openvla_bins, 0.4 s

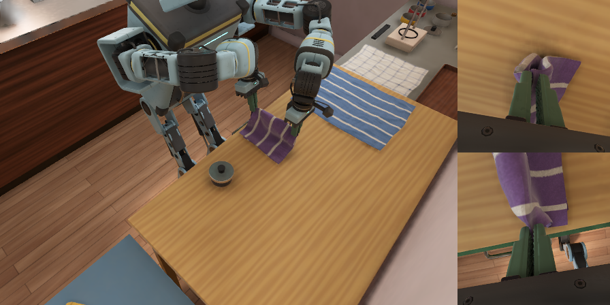R 93 -168 1128, 17 75 64, -68 56 -47, 3. L 234 -74 1059, 1 62 79, -68 58 -45, 8. Base. Camera 1745, 1 -63 -78

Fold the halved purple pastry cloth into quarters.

156 134 186 128 128 128 0 155 133 187 129 127 129 16 128 128 128
